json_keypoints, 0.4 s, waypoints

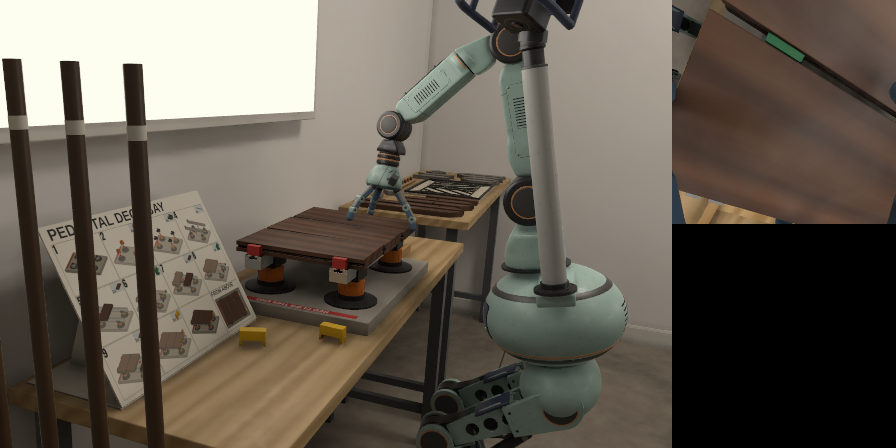R 333 50 152, 7 18 -98, 100 -3 7, 142, tips 0 -96 138, 82 48 138, -82 47 138. Base. Camera -100 1584 499, 33 -92 -22, -94 -34 5
{"arm": {"points": [324.2, 28.3, 270.2, 252.2, 51.6, 146.8, 413.8, 47.4, 158.1], "thumb": [0.0, -95.6, 138.3], "index": [82.5, 47.7, 138.4], "middle": [-81.7, 47.1, 138.3]}, "base": [0.0, 0.0, 0.000]}

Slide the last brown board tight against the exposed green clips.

{"arm": {"points": [324.5, 33.4, 269.3, 252.6, 56.9, 145.8, 414.2, 52.5, 157.3], "thumb": [0.0, -90.3, 141.0], "index": [82.8, 47.6, 138.0], "middle": [-81.6, 46.8, 138.6]}}
